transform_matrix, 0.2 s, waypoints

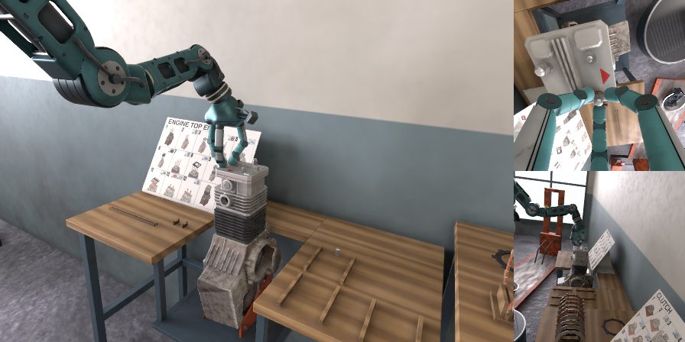R 586 -205 245, 0 -1 -100, -48 88 -1, 17, tips 0 -17 153, 14 8 153, -14 8 152. Base. Camera -183 -418 485, 94 16 -32, 18 -98 4
matrix: -0.876 -0.482 -0.002 0.586 -0.482 0.876 -0.007 -0.205 0.005 -0.005 -1.000 0.245; gripper: 0.017; thumb: 0.000 -0.017 0.153; index: 0.014 0.008 0.153; middle: -0.014 0.008 0.152
base: 0.000 0.000 0.000

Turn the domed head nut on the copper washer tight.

matrix: -0.706 -0.708 -0.001 0.585 -0.708 0.706 -0.003 -0.205 0.003 -0.001 -1.000 0.244; gripper: 0.000; thumb: 0.000 -0.011 0.153; index: 0.008 0.005 0.153; middle: -0.010 0.006 0.153
